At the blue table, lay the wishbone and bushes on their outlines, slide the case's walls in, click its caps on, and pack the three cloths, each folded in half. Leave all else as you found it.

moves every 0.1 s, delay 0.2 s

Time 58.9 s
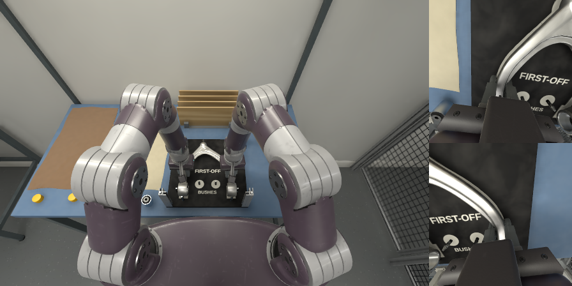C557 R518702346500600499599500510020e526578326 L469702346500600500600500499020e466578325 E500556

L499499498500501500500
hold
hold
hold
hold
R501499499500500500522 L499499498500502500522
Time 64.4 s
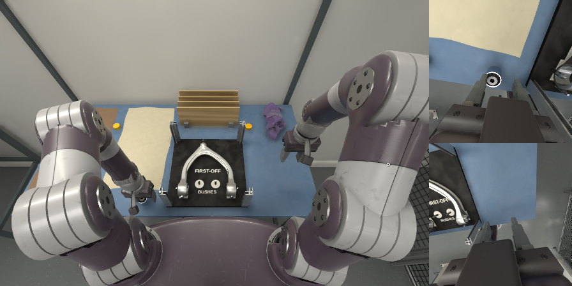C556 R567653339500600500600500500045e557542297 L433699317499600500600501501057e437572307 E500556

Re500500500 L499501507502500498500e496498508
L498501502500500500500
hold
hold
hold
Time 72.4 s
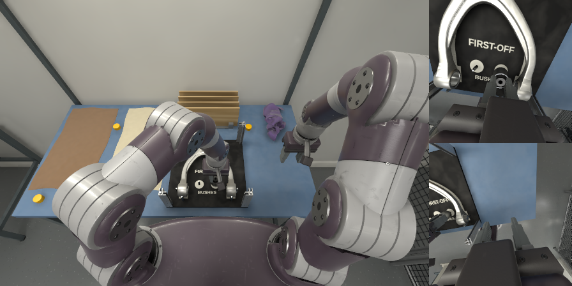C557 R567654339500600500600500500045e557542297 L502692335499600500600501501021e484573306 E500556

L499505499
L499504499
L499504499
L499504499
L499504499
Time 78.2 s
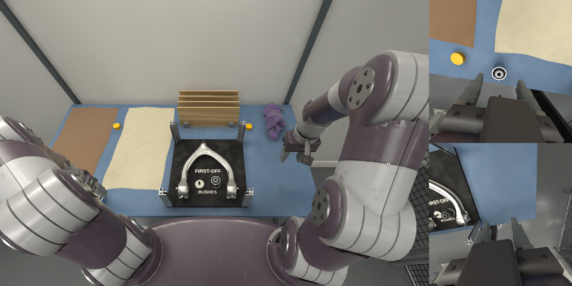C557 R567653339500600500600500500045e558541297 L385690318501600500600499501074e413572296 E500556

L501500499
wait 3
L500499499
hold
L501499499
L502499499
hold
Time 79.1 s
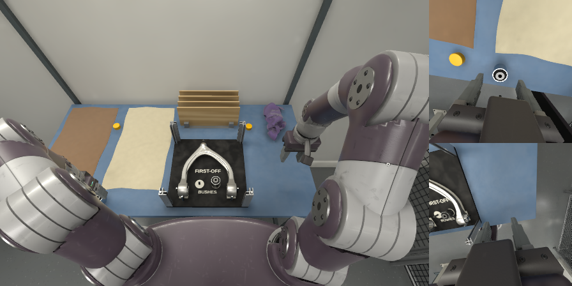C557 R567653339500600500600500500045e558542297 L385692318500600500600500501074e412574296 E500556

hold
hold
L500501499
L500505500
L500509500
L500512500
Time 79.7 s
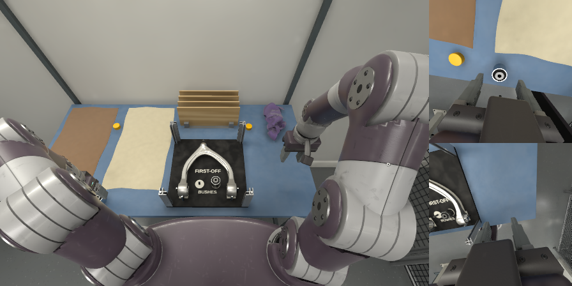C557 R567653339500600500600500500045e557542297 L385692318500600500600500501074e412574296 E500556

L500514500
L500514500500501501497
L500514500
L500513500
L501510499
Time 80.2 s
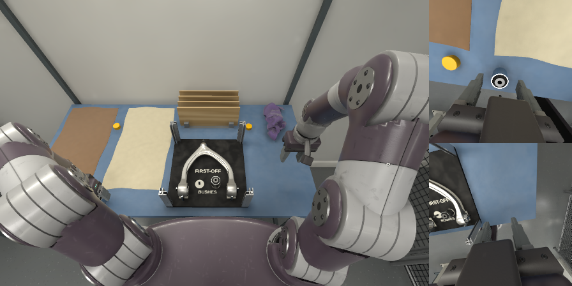C557 R567653339500600500600500500045e558541297 L385699318500600500600500501070e409579298 E500556

L501506500
L501503499
hold
L500499499
hold
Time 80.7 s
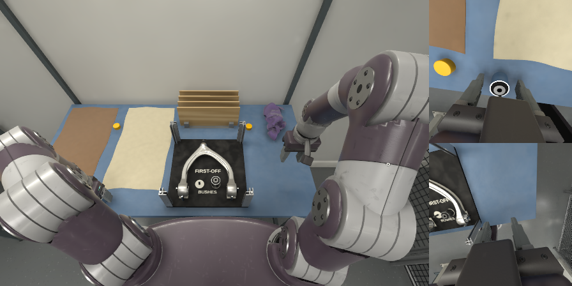C557 R567653339500600500600500500045e558542297 L385704318500600500600500500071e408583300 E500556

L500499499500500500460
L501499499500500500460
L501499499500500500460
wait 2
L500499499500500500460
L500499499500500500462
hold
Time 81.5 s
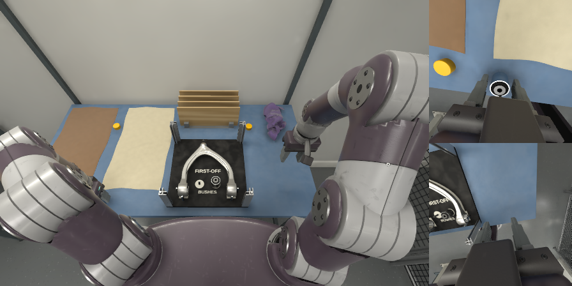C557 R567653339500600500600500500045e558542297 L385704318500600500600500500038e408584300 E500556

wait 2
L501495500
L501491500
L501483499
L503477499501499500500
L509474502
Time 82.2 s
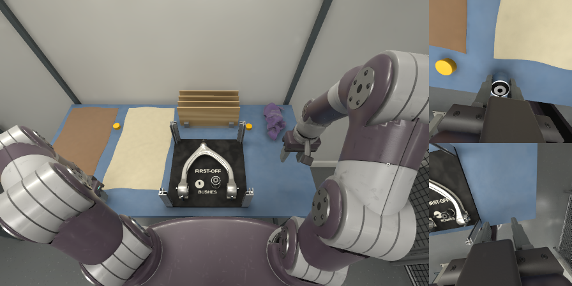C557 R567653339500600500600500500045e558542297 L385703318500600500600500500036e409582299 E500556

L516474505
L525478508
L532481511
L538484513
L541486514
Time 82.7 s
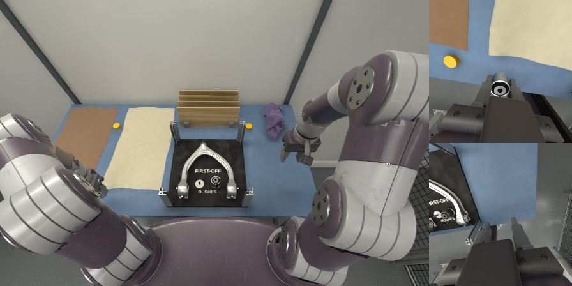C557 R567653339500600500600500500045e558542297 L391691321499600500600501501036e416572298 E500556

L542487514
L543487515
L542487515
L542488514
Re500500501 L543489513e526493500
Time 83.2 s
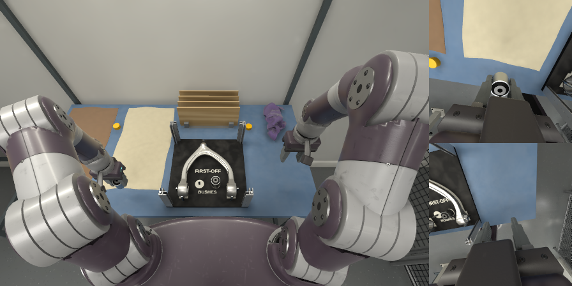C557 R567653339500600500600500500045e557542297 L412684329499600500600501501036e430564301 E500556

L544490511
L544492508
L544494505
L545497502
L547498501
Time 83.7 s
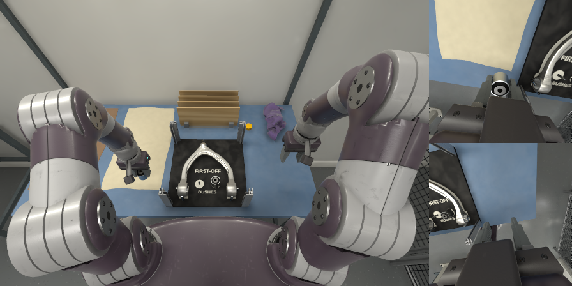C557 R567653339500600500600500500045e557541297 L434678335499600500600501501036e444560302 E500556

L547499500
L546499499
L547500498
L547500499
L545500499
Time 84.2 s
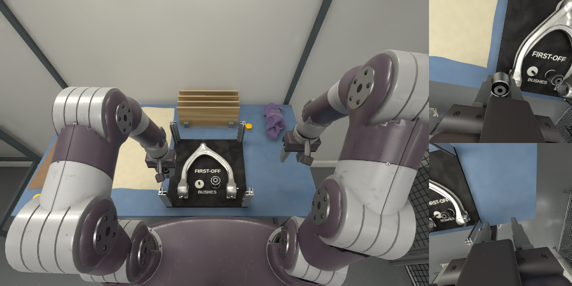C557 R567653339500600500600500500045e557541297 L458678336499600500600501501036e457559302 E500556

L542501499
L535504499
L526507499
L516510500
L508513500
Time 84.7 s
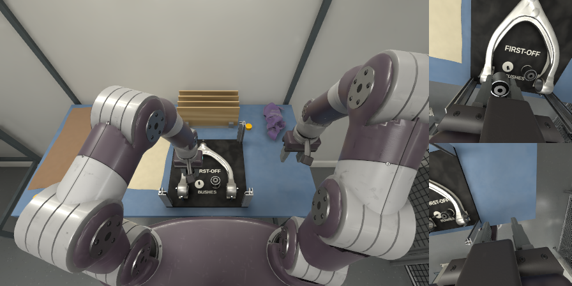C557 R567653339500600500600500500045e557541297 L480679336499600500600501501036e469561303 E500556

L503516499
L501516499
L500514499
L499512499
L499508499
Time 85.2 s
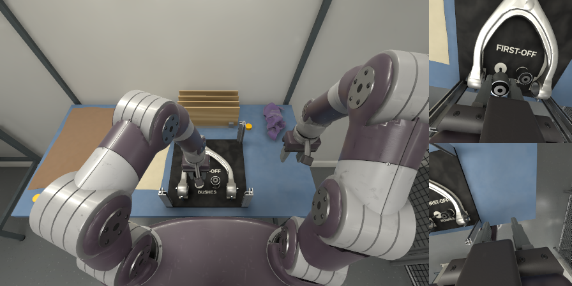C557 R567653339500600500600500500045e557541297 L485686336500600500600500501036e473566307 E500556

L500504499
L500501499
hold
hold
hold
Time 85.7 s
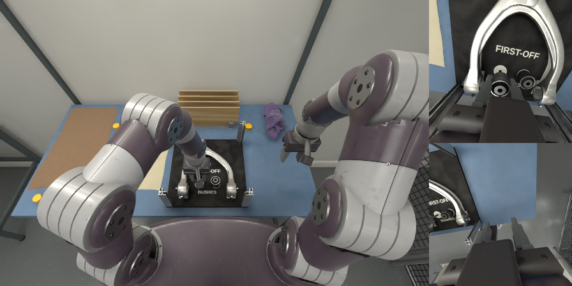C557 R567653339500600500600500500045e557541297 L485691336500600500600500501036e474570309 E500556

L499500500
L499501499
L499503499
L500504499
L500505499
L500505499
L499504499
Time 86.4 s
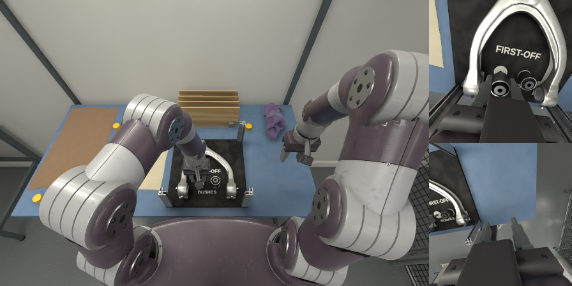C557 R567653339500600500600500500045e557541297 L485692336500600500600500501036e474571309 E500556

L499504499
L499505499
L499505499
L500505499
L500505499
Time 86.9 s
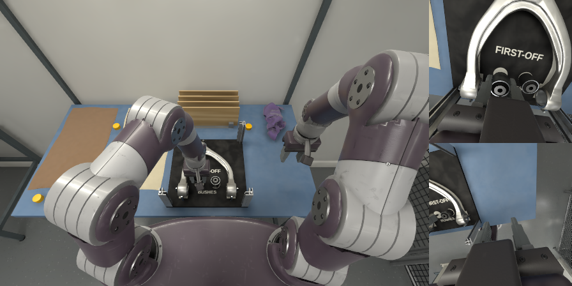C557 R567653339500600500600500500045e557541297 L485695336500600500600500501036e475573311 E500556

L500504499
L499504499
L499504500
Re500500501 L499505500e500507499
L500505499
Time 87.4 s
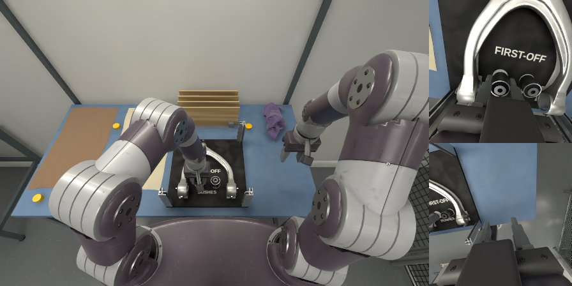C557 R567653339500600500600500500045e557541297 L485698336500600500600500501036e475576312 E500556

L500504499
L500504499
L499504499
L500499499
hold
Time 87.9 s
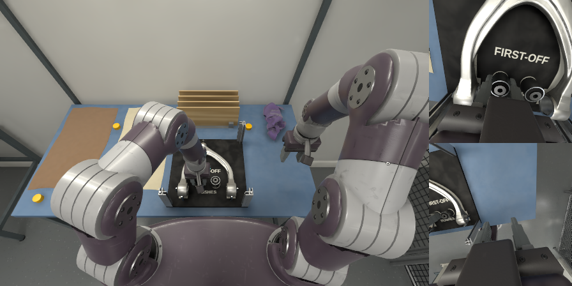C557 R567653339500600500600500500045e557541297 L485701336500600500600500501036e475578312 E500556

hold
L499499499
hold
hold
L499499499500500500512
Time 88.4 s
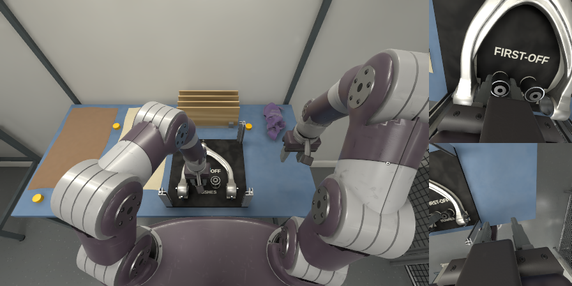C557 R567653339500600500600500500045e557541297 L485701336500600500600500501036e475578312 E500556

hold
hold
hold
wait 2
L500497499
L500493499
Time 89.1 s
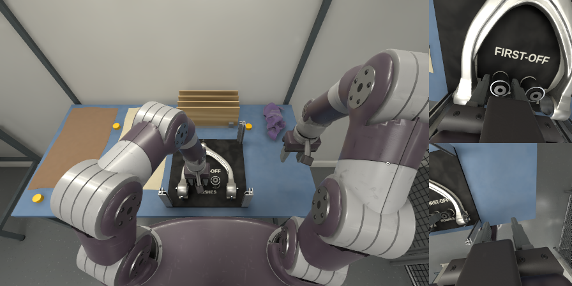C557 R567653339500600500600500500045e557541297 L485701336500600500600500501048e475578312 E500556

L500487500
L499482500
L499477499
L499473499
L498470499
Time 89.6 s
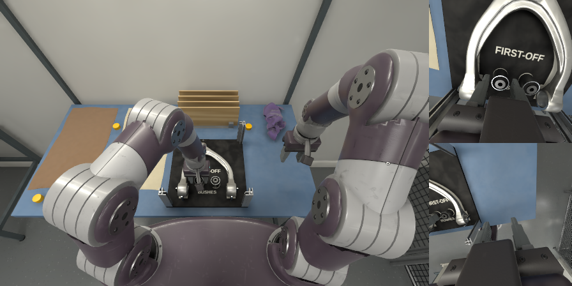C557 R567653339500600500600500500045e557541297 L485695336500600500600500501048e474574310 E500556

L495468500
L492466501
L489464501
L486462501
L482462501
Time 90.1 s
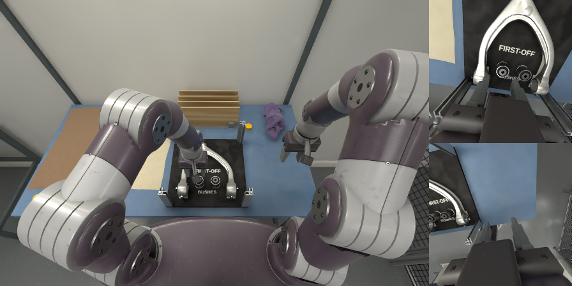C557 R567653339500600500600500500045e557541297 L483678336500600501600500501048e470562303 E500556

L477466500499500501500
L472472499
Re500500499 L466479497e484484490
Re500500498 L462485495e484485494
Re500500498 L458488495e483487495
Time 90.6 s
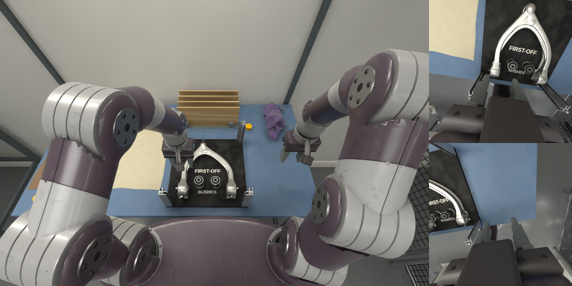C557 R567653339500600500600500500045e557541297 L472661337500600500600500501048e462551294 E500556

Re500500498 L456491494e483489496
Re500500498 L456492494e483491497
L457492494
L462493494
L467494494
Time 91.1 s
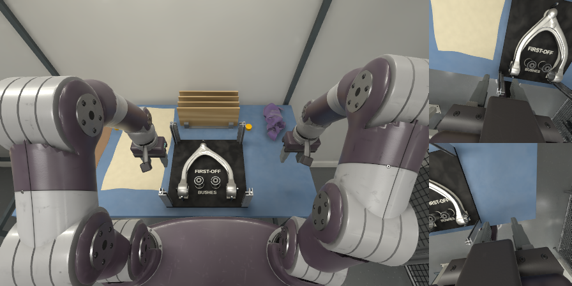C557 R567654339500600500600500500045e557543297 L450656334501600500600499501048e453545290 E500556

L476495496
L485497497
L493499499
hold
hold
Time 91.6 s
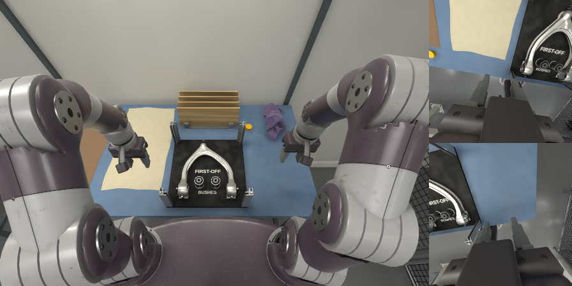C557 R567654339500600500600500500045e557543297 L437654332500600500600500501048e448544288 E500556

hold
R500497499 L500497498
R500490499e501489502 L500490498e500491500
R500482499e500480503 L500482499e500482501
R500476499e501475503 L500476500e499476502
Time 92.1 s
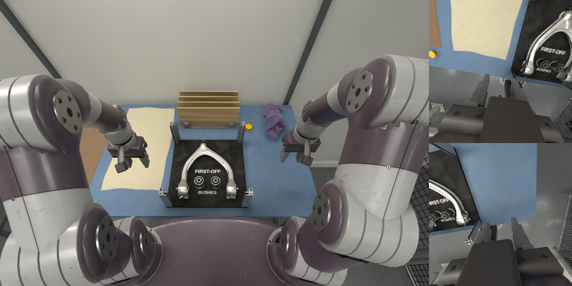C557 R567653339500600500600500500045e557543296 L437653332500600500600500501048e448544288 E500556

R500477499e500476501 L500477499e499476501
R500479499e500480500 L500479499e500479500
R500486499e500487499 L500486499e500487499
Re500495499 Le500496499
hold
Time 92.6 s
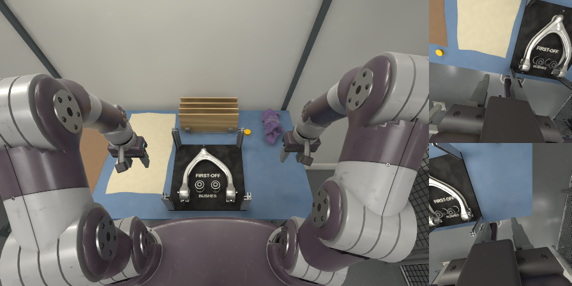C557 R567653339500600500600500500045e557543297 L437654333499600500600501501048e448544288 E500556

R500499499
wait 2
B501502500
B505509500
L499499499 B511520500
B517532500
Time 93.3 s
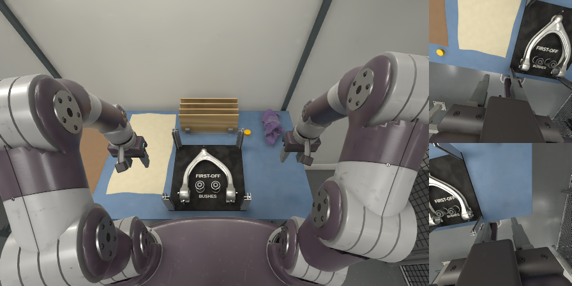C557 R567653339500600500600500500045e557542297 L437653333499600500600501501048e448543288 E500556

B522541499
B527550499
B530555499
B531556500
B530555500
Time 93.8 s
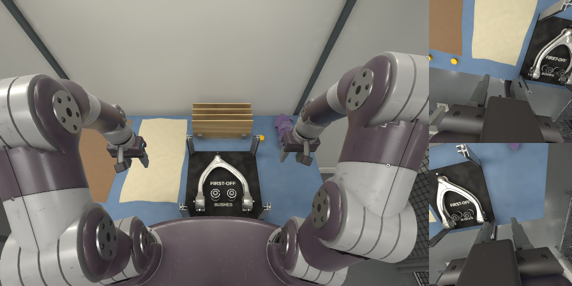C557 R567653339500600500600500501045e559542295 L436653333499600500600501501048e450543287 E500556

B528553499
B524546499
B520538500
B515527500
B508515500
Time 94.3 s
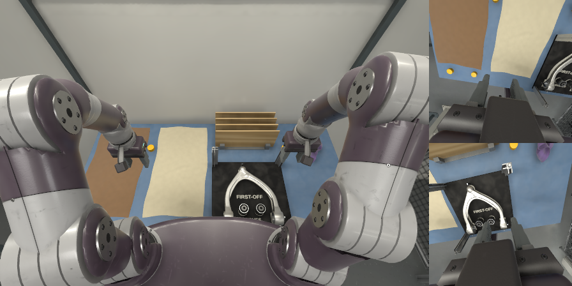C557 R568653339501600500600499500045e561542295 L437654332500600500600500501048e451543286 E500556

hold
hold
hold
hold
hold
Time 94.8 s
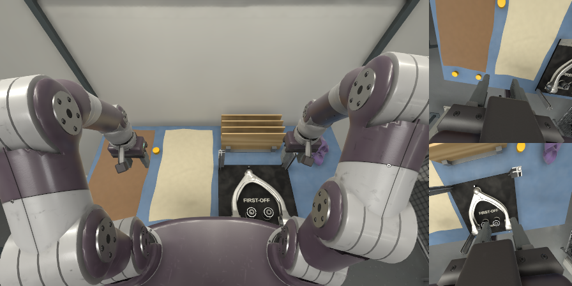C557 R567653339500600500600500500045e557542297 L437653332499600500600501501048e448543287 E500556

hold
hold
hold
hold
hold
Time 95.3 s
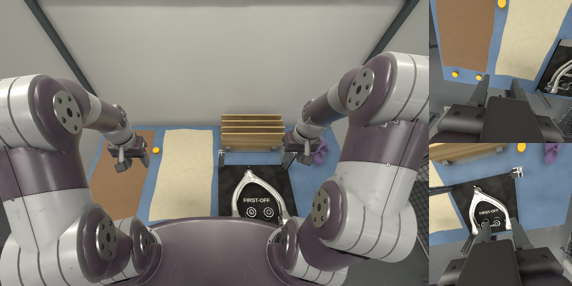C557 R567653339500600500600500500045e557542297 L437653332500600500600500501048e448543288 E500556

R499500501500498500500
R498501503500496500497
R496502506500492500500
R495503509500489500500
R494505512500486500500
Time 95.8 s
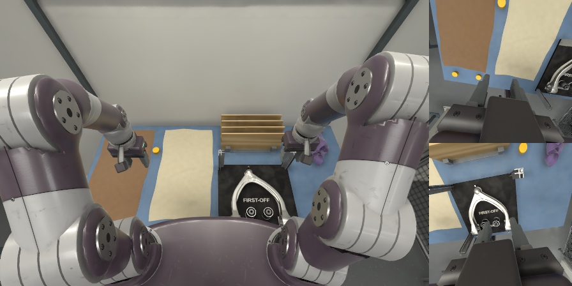C557 R567654340500600500600500505042e557542298 L437653332500600500600500501048e448543288 E500556

R493506514501483500497
R492506514501483500500
R492505515500483500500
R492506514500483500500
R492506514501482501497
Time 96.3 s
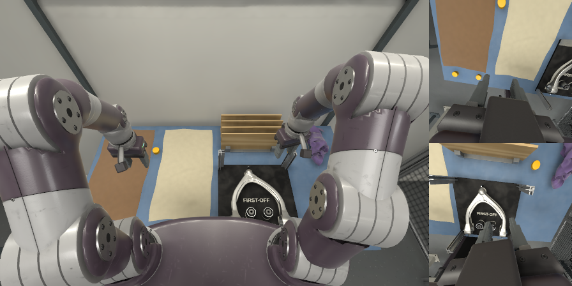C557 R563657347501600500595499532039e556545303 L437653332499600500600501501048e448543288 E500556

R492506514501482501500
R493505514501483500500
R493506514500483500500
R492506515500483500496
R492506515501483500500
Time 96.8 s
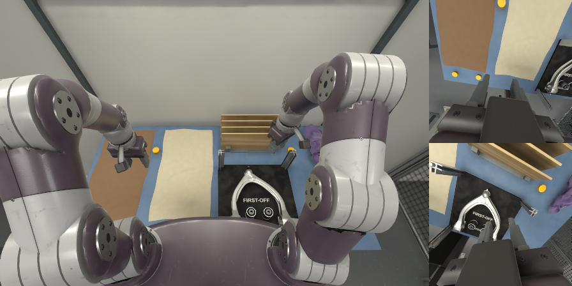C557 R559660356500600500579500561036e554550310 L437653332499600500600501501048e448543288 E500556

R492506515501483500500
R493506514500483500500
R493505514500483500496
R492505514501483501500
R492506514501483501500
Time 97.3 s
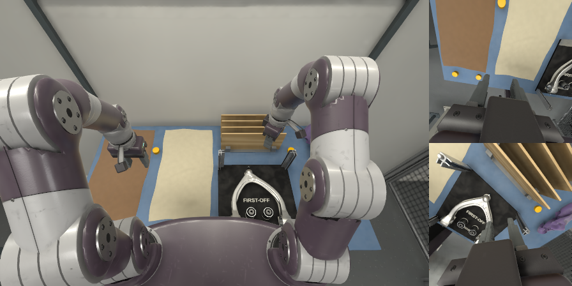C557 R555664364501600499556500583028e552555317 L437653332500600500600500501048e448543288 E500556

R493506515501483500500
R493506515501483500497
R493506517500484500500
R493507519500485500500
R493508523501486500500
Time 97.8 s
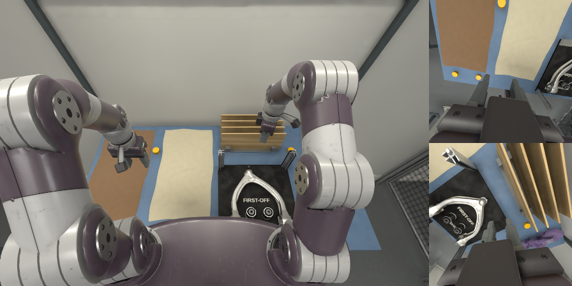C557 R550668372500600500527500596025e550561322 L437653332500600500600500501048e448543287 E500556

R494509526501488500497
R495510526500490500500
R496511524501491501500
R497514519501494501500
R498516514501496500500
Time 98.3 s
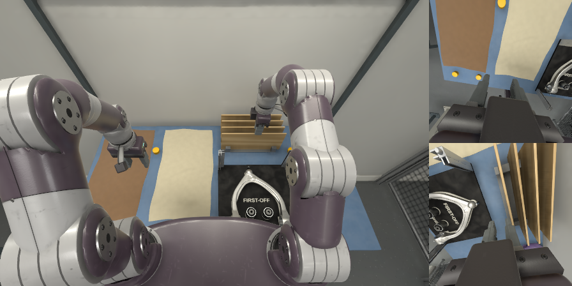C557 R547673385501600499505501600022e548571330 L437653332500600500600500501048e448543287 E500556

R499517507
R500515502501499500500
R500511499
R500507499
hold
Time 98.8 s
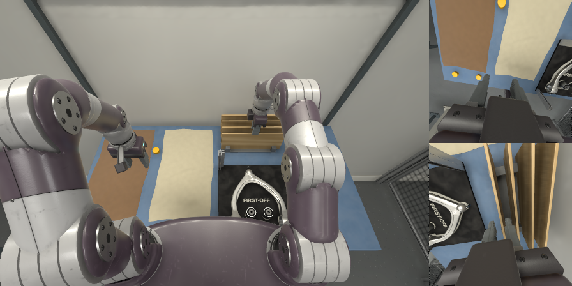C557 R546681391500600500499500600022e548581335 L437653332500600500600500501048e448543287 E500556

hold
hold
R500502499
R500505499
R501508498
R501510498
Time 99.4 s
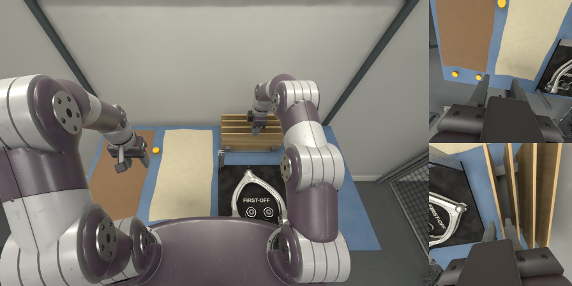C557 R546683391500600500499500600022e548583336 L437653332500600500600500501048e448543287 E500556

R500512499
R500512499
R500510499
R500506499
R500503499
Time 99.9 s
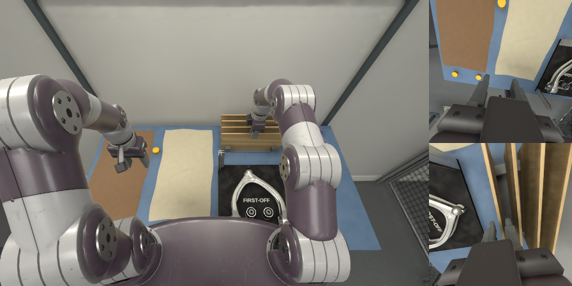C557 R546689391500600500499500600022e548587337 L437653332500600500600500501048e448543287 E500556

hold
hold
hold
R500499499500500500478
hold
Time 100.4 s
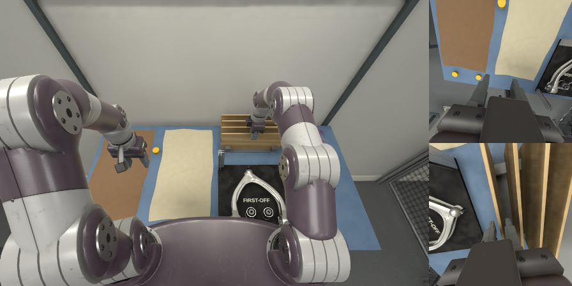C557 R546691391500600500499500600022e548589338 L437653332500600500600500501048e448543287 E500556

hold
hold
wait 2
R500497498
R500495498
R500490498
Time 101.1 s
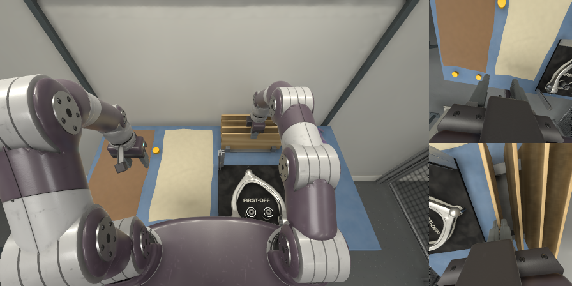C557 R546691391500600501499499600005e547588338 L437653332500600500600500501048e448543287 E500556

R501486498
R501483499
R500482499499500500500
R500480499
R500479499
